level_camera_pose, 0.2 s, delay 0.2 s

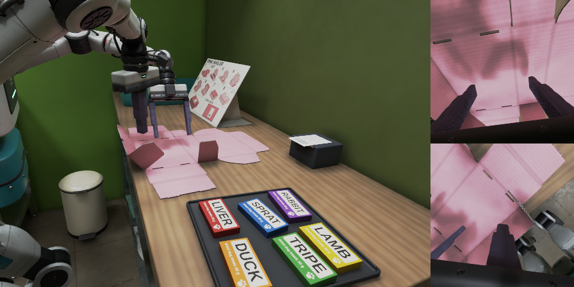R -198 245 709, 2 100 8, -48 8 -88, 0. L -131 304 848, 18 89 -41, 92 0 40, 104. Base. Camera 358, 2 37 93, 100 -5 0
R451561427502600508452508412000 L467576462518589459592500540104 B500500500

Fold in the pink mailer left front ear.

R458566441484593534416505447065 L447566466517594472594494535041
